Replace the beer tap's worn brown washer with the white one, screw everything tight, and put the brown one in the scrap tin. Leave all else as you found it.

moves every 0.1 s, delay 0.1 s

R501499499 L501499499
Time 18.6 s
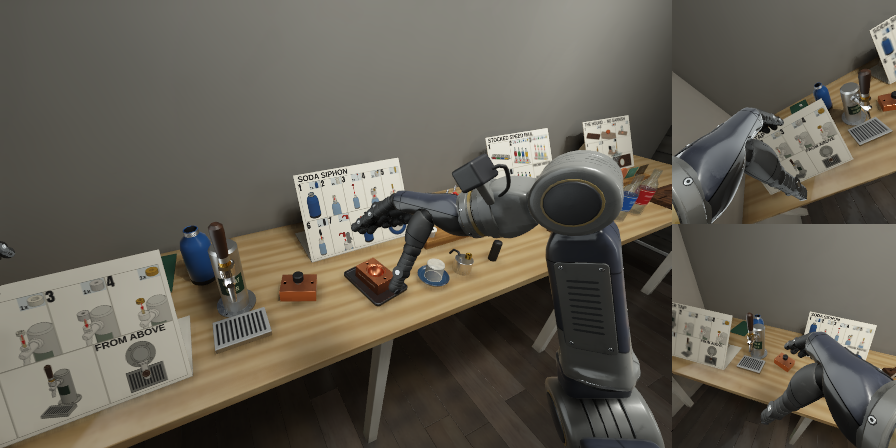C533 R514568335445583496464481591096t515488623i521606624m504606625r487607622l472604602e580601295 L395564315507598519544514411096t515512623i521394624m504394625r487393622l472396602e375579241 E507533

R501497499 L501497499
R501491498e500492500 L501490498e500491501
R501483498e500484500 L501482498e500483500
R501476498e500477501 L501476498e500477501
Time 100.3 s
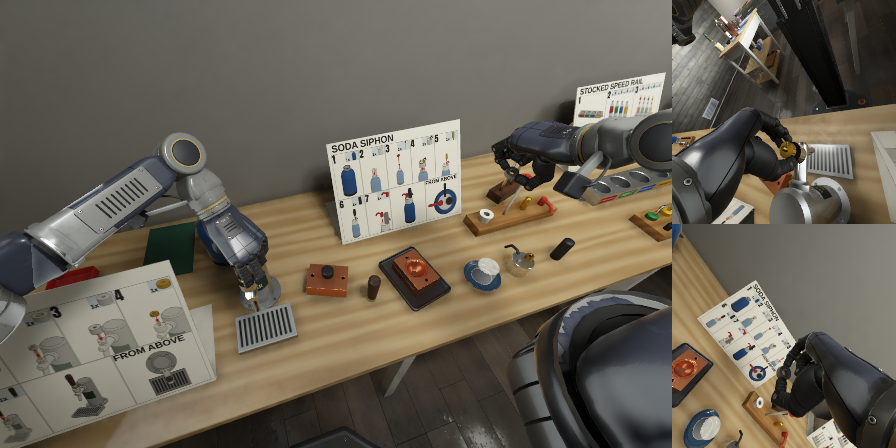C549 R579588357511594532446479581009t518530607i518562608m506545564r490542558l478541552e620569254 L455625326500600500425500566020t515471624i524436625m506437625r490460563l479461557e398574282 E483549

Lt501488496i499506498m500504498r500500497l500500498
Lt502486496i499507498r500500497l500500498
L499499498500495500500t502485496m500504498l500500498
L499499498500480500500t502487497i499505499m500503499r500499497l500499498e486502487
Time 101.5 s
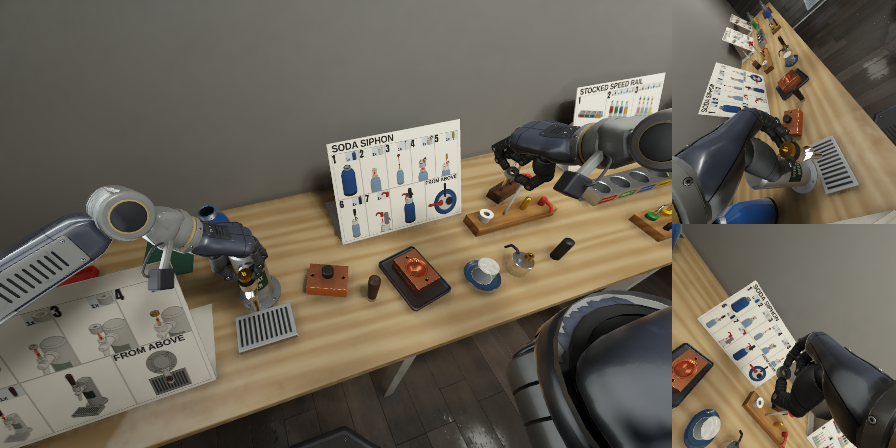C549 R579588358511594532446479581009t518530607i518562608m506545564r490542558l478541552e620569254 L455624326499600500413499451019t514470624i524436625m506436625r490458556l478458551e379574259 E483549

L500499499500462500500
L500499499500462500500
L501500499500461501500
L501499499501457501500
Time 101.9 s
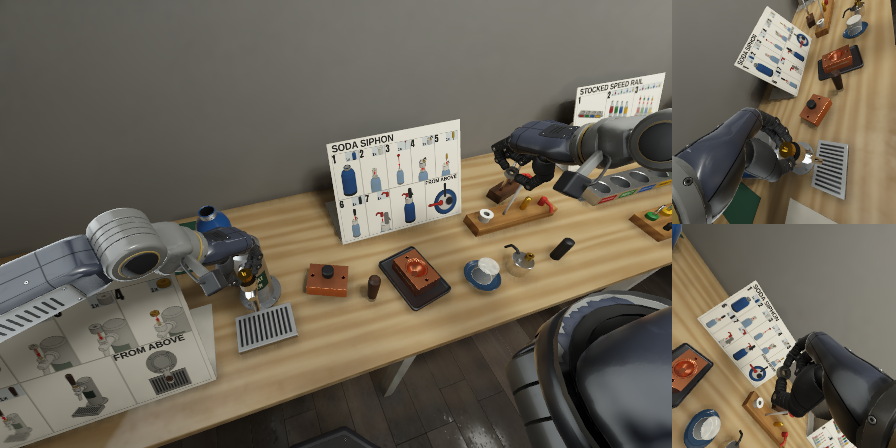C549 R579588358511594532446479581009t518530607i518562608m506545564r490542558l478541552e620569254 L455624326500600499459499409019t514470624i524436625m506436625r490458556l478458551e379570260 E483549

L500499500501453501500t505483495m500507497r500499500
L500499500501449501500
L500499500501445501500e540512547
L500499500500444501500e546504547
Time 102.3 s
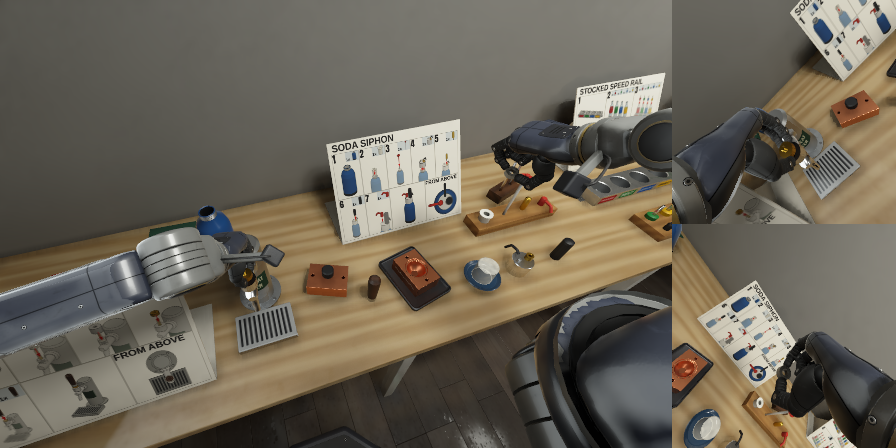C549 R579588358511594532446479581009t518530607i518562608m506545564r490542558l478541552e620569254 L455624326501600500530499404019t515470624i524436625m506436625r490457556l478458551e391576276 E483549

L500499500500445501500e544487543
L500499500500450501500e539471536
L500499500500458501500t504487496i499506498m499505498e533468527
L499498499500474501500t501495499i499502500m500502500e520476515
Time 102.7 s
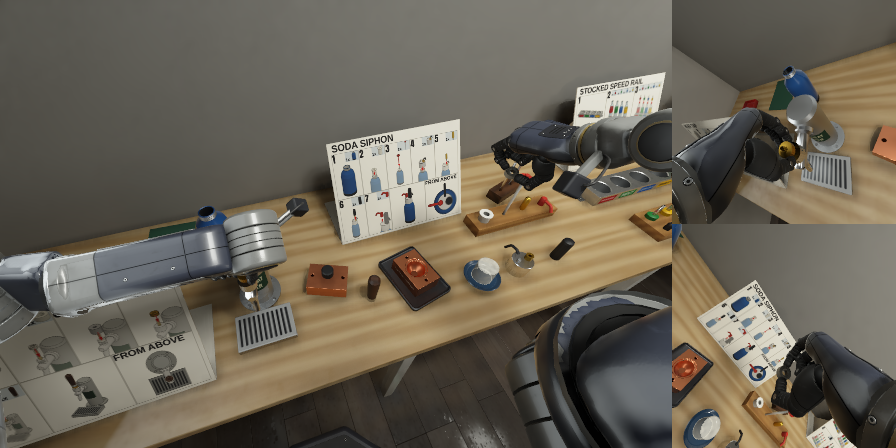C549 R579588358511594532446479581009t518530607i518562608m506545564r490542558l478541552e620569254 L455625326501600500584499446019t515470624i524436625m506436624r490457556l478458551e403571288 E483549

L499498499500489501500t500501500i500499500m500499500e511487507
Lt500502500i500498500m501498500e504489503
Lt500503500i500497500m500497500
Lt500504500i500496500m500496500e501491501
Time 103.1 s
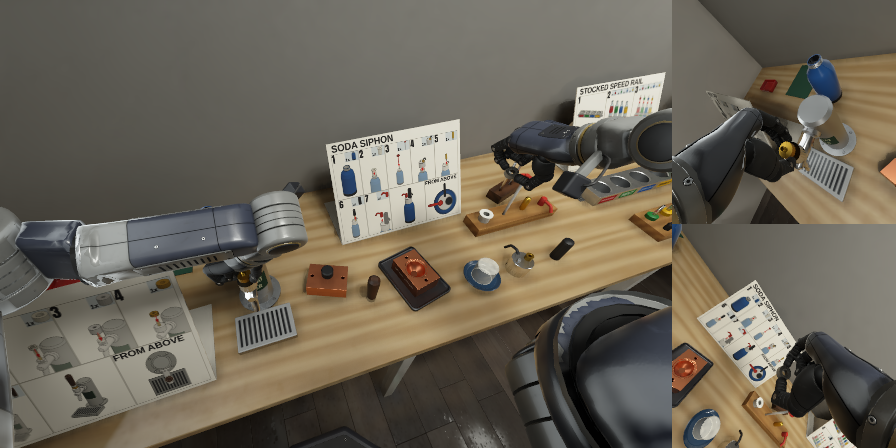C549 R579588358511594532446479581009t518530607i518562608m506545564r490542558l478541552e620569254 L455624326500600500595500467023t515473624i524434625m506434625r490457556l478458551e409562292 E483549

L500499499499501500500t500505500i500496500m500496500r500500503l500501501
L500499499500514500500i500497500m500497500r500500504l501502505e493488496
L499500499500531500500t500502500r500504505l500502504
L498499499500544500500i500499500r500502505l501501506e471484480
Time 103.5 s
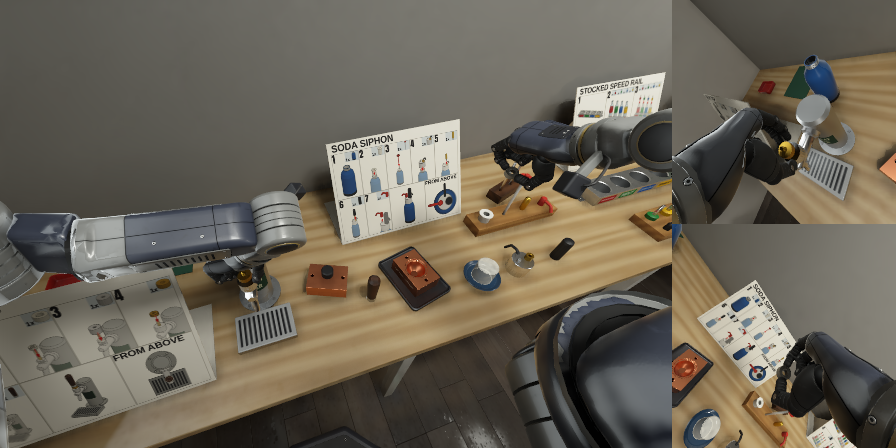C549 R579588358511594532446479581009t518530607i518562608m506545564r490542558l478541552e620569254 L455624326500600500591500459032t515477624i524430625m506430625r490457558l478459553e408559291 E483549

L498499498500551500500r500500503l500501504e462482471
L499499498500555500500r500499503l501501504e458483463
Rt498501499 L500500498500555499500r500500502e459487457
L500500499500552499500r500501502
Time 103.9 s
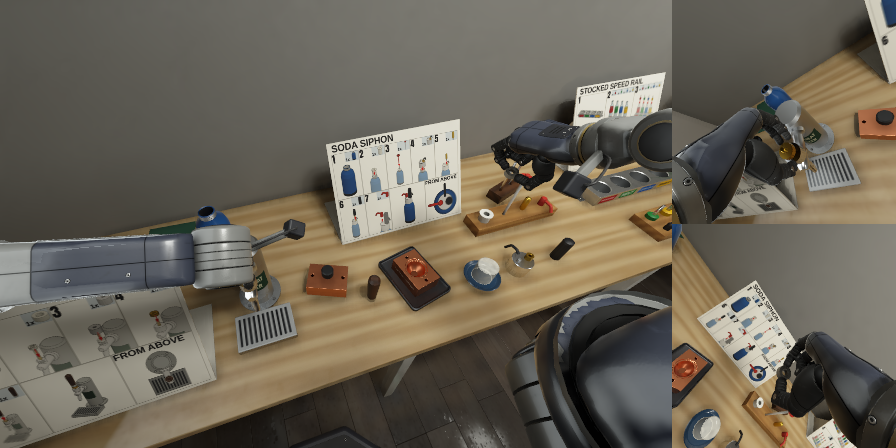C549 R579588358511594532446479581009t518530607i518562608m506545564r490542558l478541552e620569254 L455624326499600499541500409033t515478624i524429625m506429625r490459564l479461559e393552280 E483549

L499499499500548499500e474486462
L499499499501542499500
L499499499501534499500r500500501
L499499499500529499500
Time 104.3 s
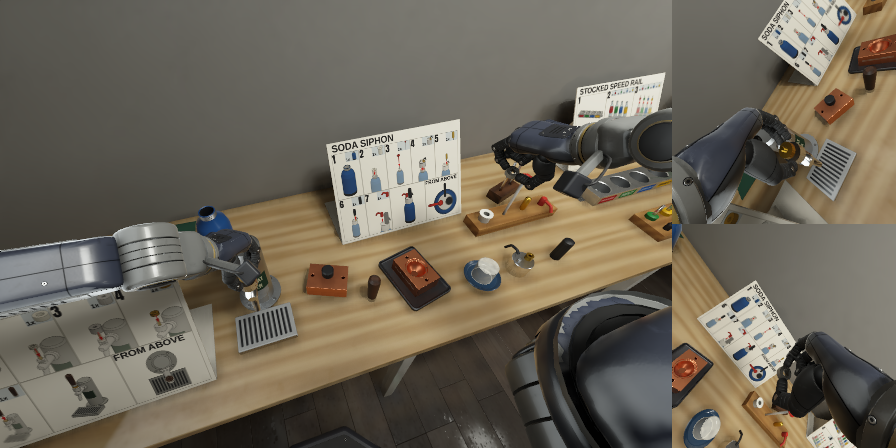C549 R579588358511594532446479581009t517529606i518562608m506545564r490542558l478541552e620569254 L455625326499600499464499407034t515478624i524429625m506429625r490460565l479461560e382545263 E483549

L499499500500527499500
L499499501501527499500
L500499500501528500500e490539495
L500499499500530500500e491557496
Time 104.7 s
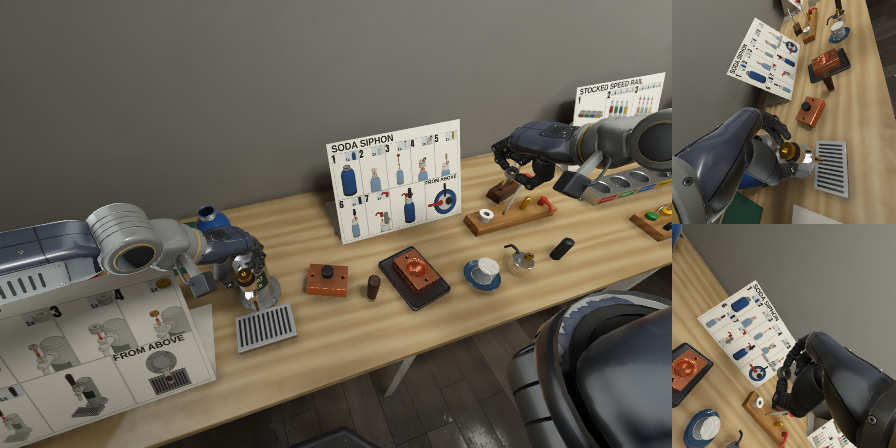C549 R579588358511594532446479581009t517529606i518562608m506545564r490542558l478541552e620569254 L455624326500600500433499425034t515478624i524429625m506429625r490460566l479461560e380546261 E483549

L499499498500531499500e499558501
L499500498500537500500e508551510
L500500499500546501500
L500500499500552500500
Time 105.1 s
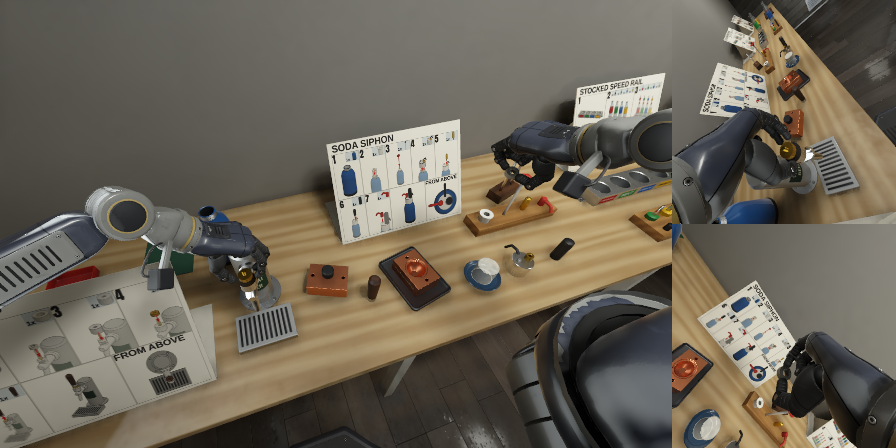C549 R579588358511594532446479581009t517529606i518562608m506545564r490542558l478541552e621569254 L455624326500600500404500474034t515478624i524429625m506429625r490460566l479461560e382572265 E483549

L500500499500555500500t500499500e530502541
L500500499500552500500t500491500i500508500m500509500
L500499499500545501500t500497500i499500500m500501500e532492536
L500499499500531501500t501492498i499503499m500503499r500500498l500499498
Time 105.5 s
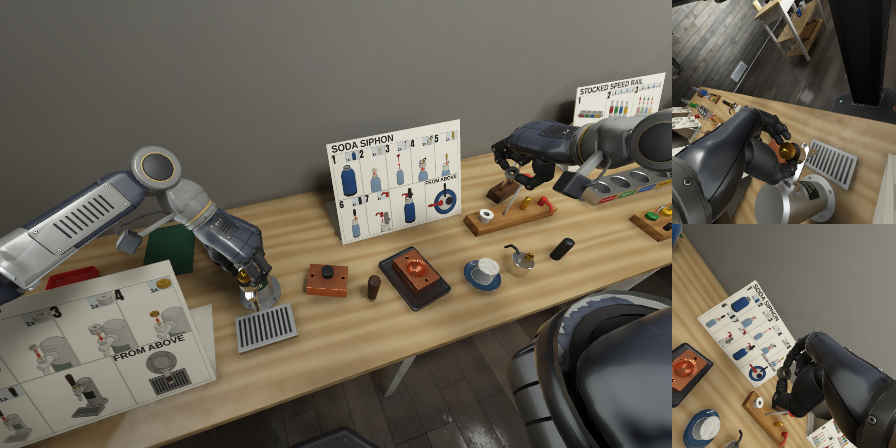C549 R579588358511594532446479581009t517529606i518562608m506545564r490542558l478541552e620569254 L455624326501600500409501542029t515476624i524431625m506431625r490460566l479461560e391573276 E483549

Rt501502499 L500499499501515501500t500501500i500504500m500505500r499500500l500499500
Li500503500m500504500
Li500502501m500504501r500500501l500500501
Li500504500m500499500
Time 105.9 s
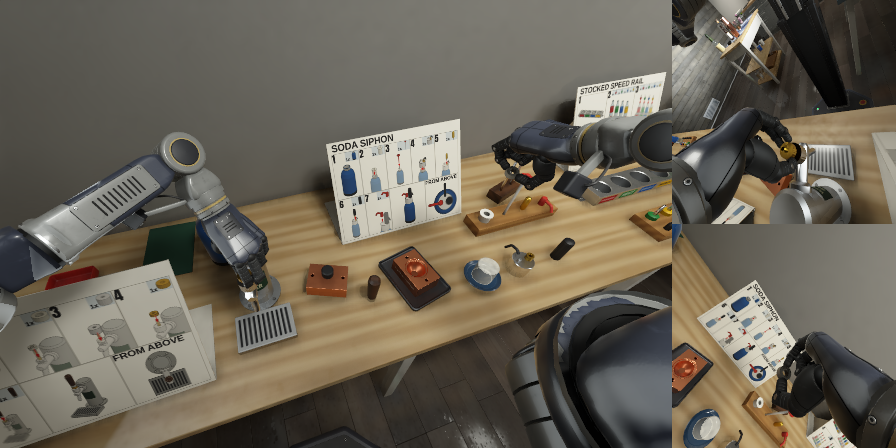C549 R579588357511594532446479581009t518530607i518562608m506545564r490542558l478541552e620569254 L455624326500600500425500566023t515474624i524435625m506437625r490460566l479460559e397572282 E483549

hold
Lt500494499i500501500m500502499r500500499l500500499
Lt501491498i499501499m500504499r500500497l500500497
Ll501500497
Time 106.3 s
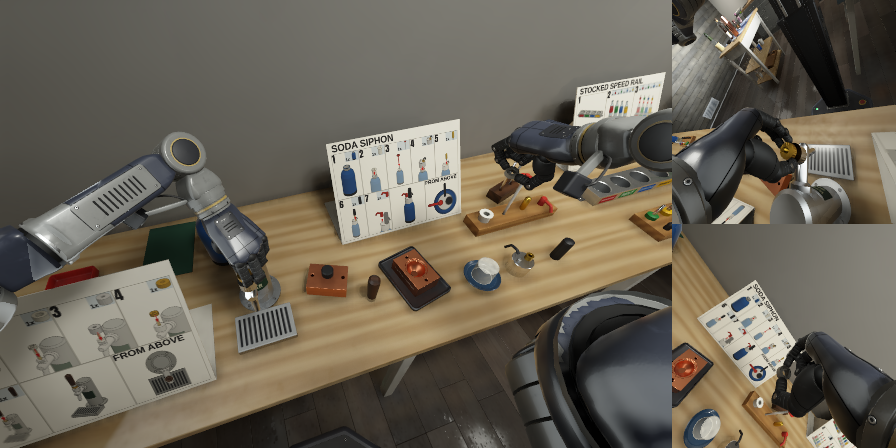C549 R579588358511594532446479581009t518530607i518562608m506545564r490542558l478541552e620569254 L455624326500600500425500566021t515473624i524436625m506437625r490460565l478461559e397571283 E483549

L498500499t500491498i499505499m500505499r500500497
Lt500490498i499506499m500506498r500500497l501499498
Lt501489497i499507498m499507497l501500498
Lr500500497l500500498
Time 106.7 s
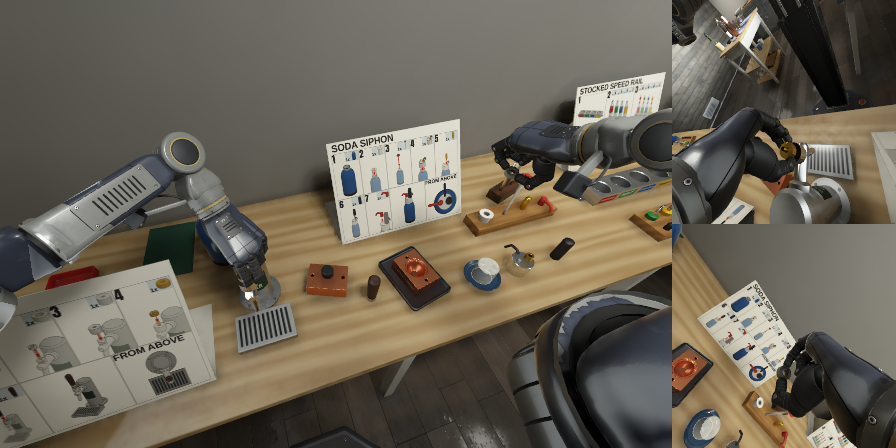C549 R579588358511594532446479581009t518530607i518562608m506545564r490542558l478541552e620569254 L455624326500600500425500566020t515472624i523436625m506437625r490460561l479460555e397571283 E483549

Ll500500498
L498500499500496500500r500499497l500500498
L499500499500482500500t501488497l500499498e488501489
L499500499500467500500t501487497i499507498m500508498r500499498l500499498
L498500499500454500500t501485496i499508498m500508497e470505466
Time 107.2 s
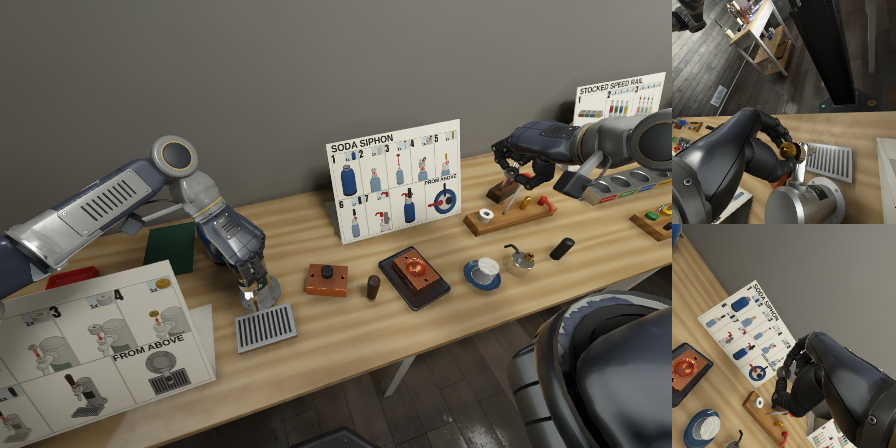C549 R579588358511594532446479581009t518530607i518562608m506545564r490542558l478541552e620569254 L455624326499600500410500544019t515471624i524437625m506438625r490459558l479459552e391572278 E483549

L498500499501447500500t502484496m500509497r499499499l500499499
L498500499501445500500i499509497m500509496r499499499l500499499e471495460
L499500499500446499500e476480466
L499500499500454499500
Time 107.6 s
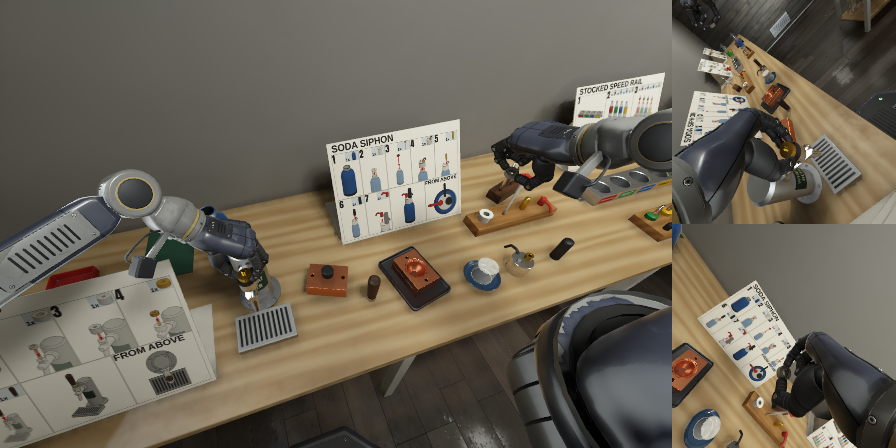C549 R579588358511594532446479581009t518530607i518562608m506545564r490542558l478541552e620569254 L455624327499600500403499476018t515471624i524437625m506438625r490458556l478458551e382572265 E483549

L499500498501462500500e493470489
L499500498501466500500
L499500498500468500500e502463502
L499500498500469500500
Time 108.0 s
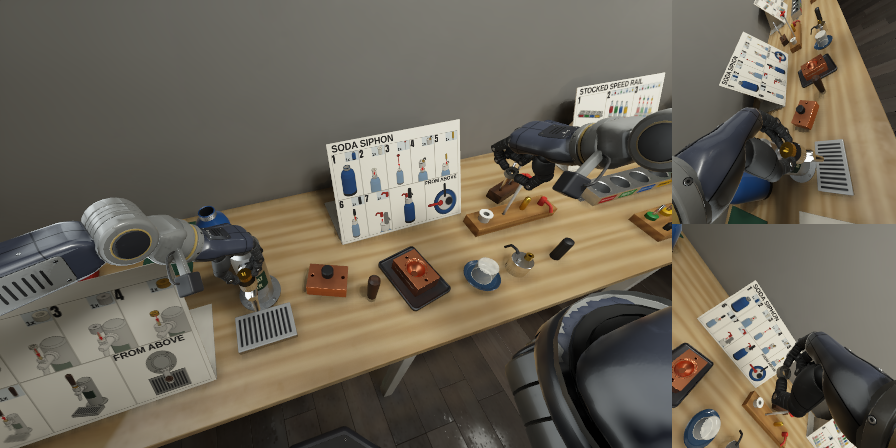C549 R579588358511594532446479581009t518530607i518562608m506545564r490542558l478541552e620569254 L455624326499600500436499423018t515471624i524437625m506438625r490458556l478458551e378555259 E483549

L500500498500469500500
L500500498500467500500
L500500498500462500500e511511521
L500500499501457500500
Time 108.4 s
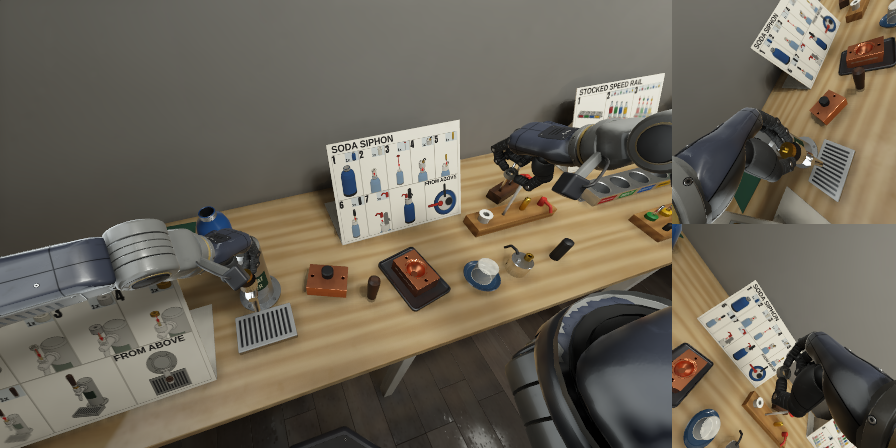C549 R579589358511594532446479581009t518530607i518562608m506545564r490542558l478541552e620569254 L455625326500600499481499402018t515471624i524437625m506438625r490458556l478458551e381555265 E483549

L500500499501452500500e526511538
L500500499500447500500
L500500500500445500500e541515544
L500500499500445500500e544511539
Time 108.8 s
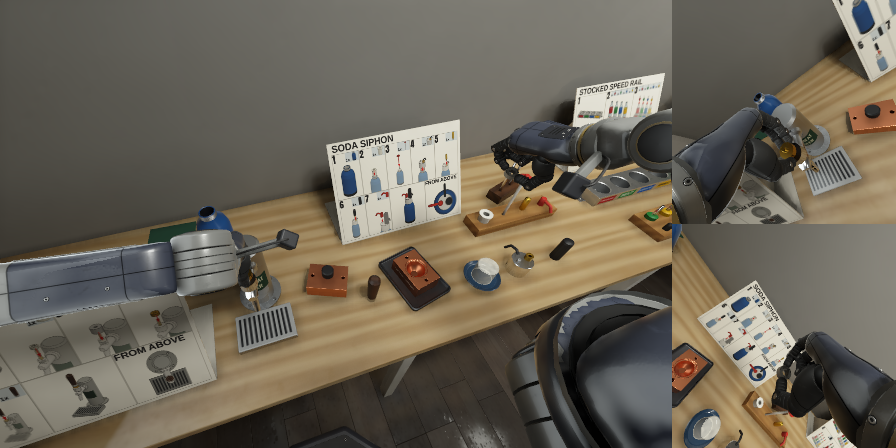C549 R579588358511594532446479581009t518530607i518562608m506545564r490542558l478541552e620569254 L455624326501600500545500411019t514472624i524438625m506438625r490458556l478458551e390559278 E483549

Re500501501 L500500499499449501500t503483495i498506498r500499499e543494532
L500500499499455501500t503484495m500508497e539476525
L500499499499470500500t502493499i500502500m500503499e528477515
L500499499499487500500t500501500i501500500m500499500r500501501e513485506
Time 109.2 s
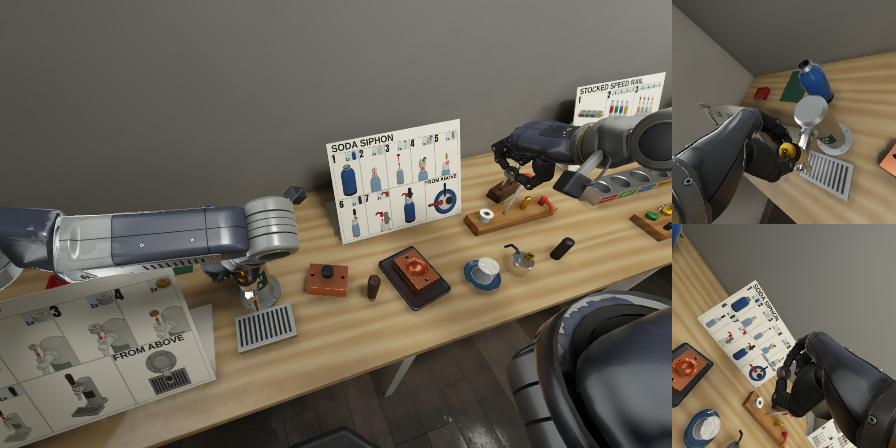C549 R579588358511594532446479581009t518530607i518562608m506545564r490542558l478541552e620569254 L455624326500600500593500464019t513472624i524437625m506438625r490457556l478458551e409554292 E483549

Lt501502500i501499500m500499500e506490502
Rt499501498 L500500499500499500500t501503500i500497500m500498500e504491501
L500500498t501503500i500496500m500497500e504493501
Lt501505500i500494500m500493500r500501502l500501501e500498500
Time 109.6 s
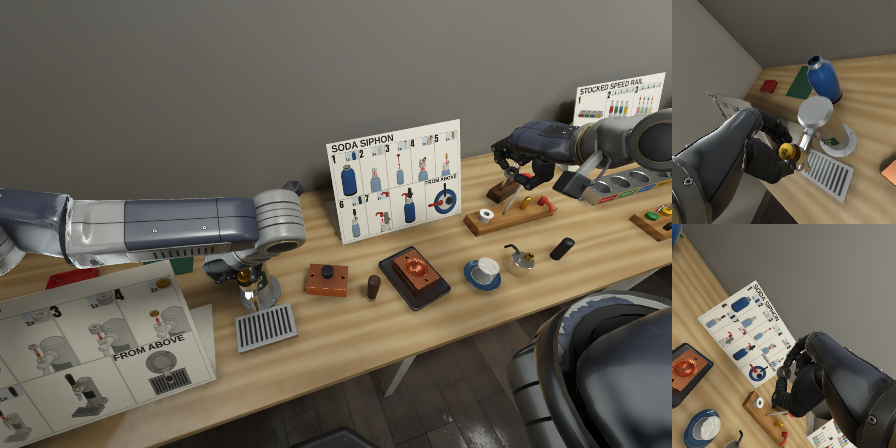C549 R579588358511594532446479581009t518530606i518562608m506545564r490542558l478541552e620569254 L455624326500600500595500467025t513475625i524435625m506436625r490458557l478458551e411551292 E483549

L500500498499511500500t501503500i500495500r500501504l501502505
L499500498499528500500t501501500l500501504e484491490
L498499498500542500500i499498500r500501506l501502504
L498499498500550499500l501502503
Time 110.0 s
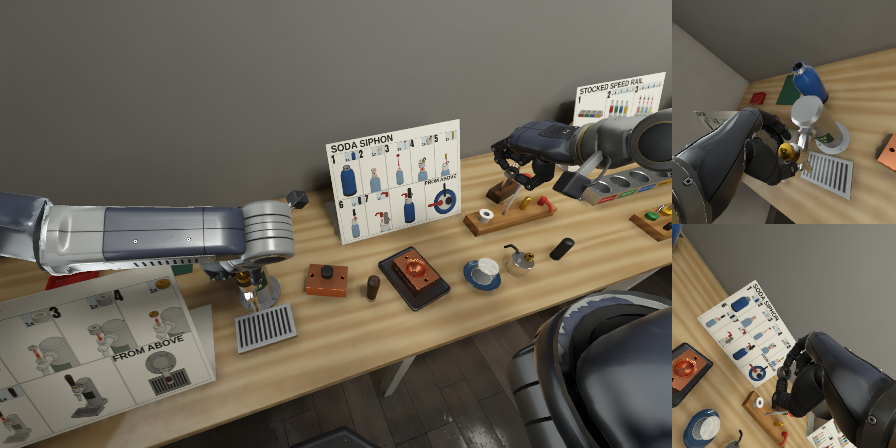C549 R579589357511594532446479581009t517529606i518562608m506545564r490542558l478541552e620569254 L455624326499600500576500435034t514478625i524430625m506429625r490460561l478460555e405548288 E483549

L499500498500554499500r500500504l501501503
L499500498500555499500r500500502e460489459
L500499499501553500500l500500501
L500499499501549499500r500500501l500500501e475486463
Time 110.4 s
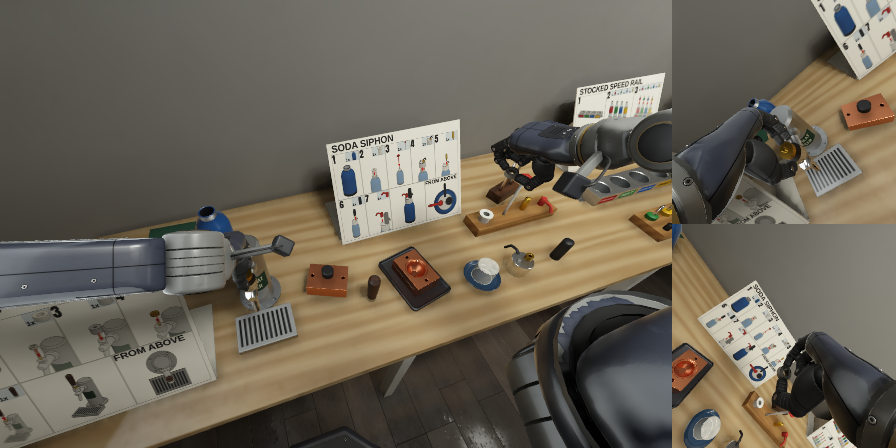C549 R579588358511594532446479581009t517529606i518562608m506545564r490542558l478541552e620569254 L455624326499600499506499400034t515478625i523429625m506429625r490460565l479461558e389543272 E483549

L500499498500544499500e483487471
L499499499500536499500e487498479
L499499500500529499500e489508486
L499499500500527499500
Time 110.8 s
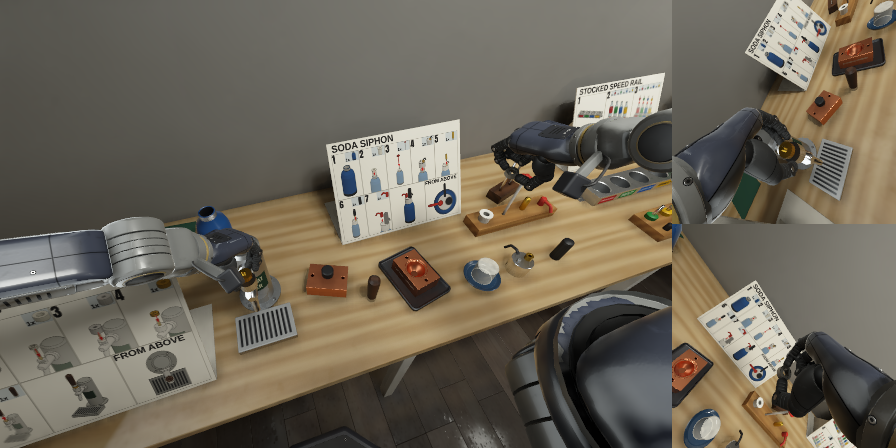C549 R579588358511594532446479581009t517529606i518562608m506545564r490542558l478541552e620569254 L455624326499600499456499410034t515478625i523429625m506429625r490460566l479461559e384540264 E483549

L499499500501527499500e492516493
L499499500501528500500e487540492
L500499499500530500500e489558496
L499499498500530499500e495559498
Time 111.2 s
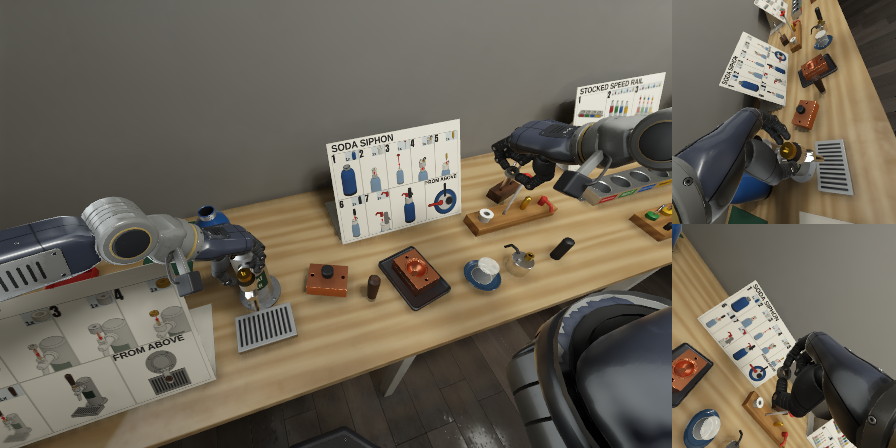C549 R579588358511594532446479581009t517529606i518562608m506545564r490542558l478541552e620569254 L455624326499600500424499435034t515478625i523429625m506429625r490460566l479461559e379549260 E483549

L499500499500536500500e506559507
L499501499500546501500
L500500499500553500500
L501500499500556500500
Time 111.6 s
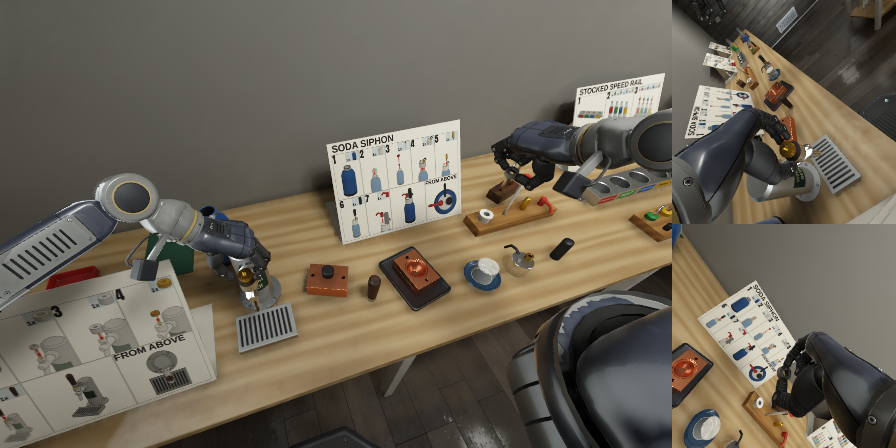C549 R579588358511594532446479581009t517529606i518562608m506545564r490542558l478541552e620569254 L455624326500600500400500501034t515478625i523429625m506429625r490460566l479461559e384574268 E483549

L501499499500553500500t500494500i500507501m500508500e532495541
L501499499500546501500i500510501m500510500
L500499499501533501500t500494500i500505500m500505500
L499499499501516501500t500495500i500505500
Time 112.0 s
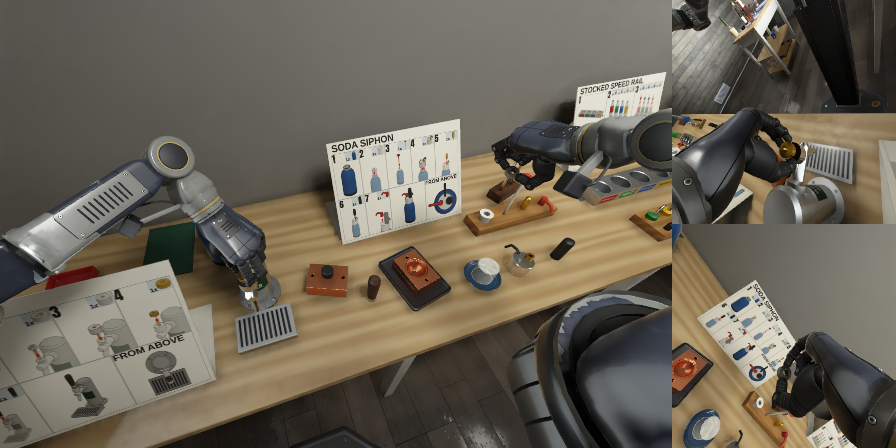C549 R579588357511594532446479581009t517529606i518562608m506545564r490542558l478541552e620569254 L455624326501600500422501563022t515473625i524436626m506437626r490460566l479461559e396573281 E483549

L498499499500505501500t501496499i500504499m500502499
Lt501490497i499508498m500506498r500499498l500499498
L498500498500491500500t501484495i498511496m500509496r500500497l501500497e494499495
L498500498500475500500t501483495r500500497l501499497
